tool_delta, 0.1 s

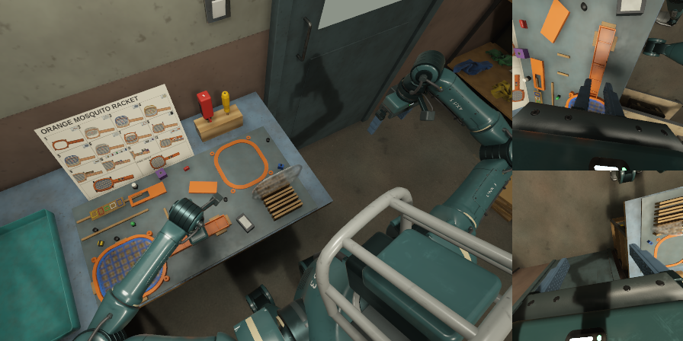R 417 664 511, 0 100 0, -87 0 -48, 110. L -153 810 225, -8 99 15, 47 17 -86, 24. Base. Camera 989, 3 89 46, 100 -3 0

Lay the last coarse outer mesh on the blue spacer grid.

R500500500 L551490488496499500500 B500500500
